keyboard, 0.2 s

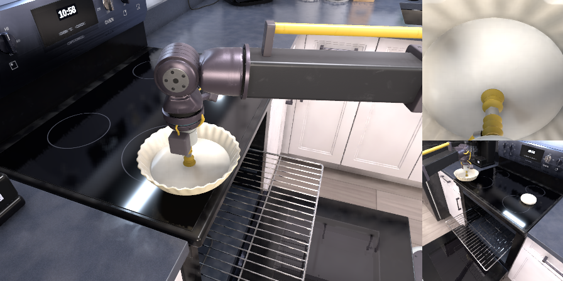R -58 389 426, 0 100 0, 96 0 -29, 0. Camera 1360, -3 62 79, 100 4 0

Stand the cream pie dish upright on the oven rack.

> d44 r6 w6 e5
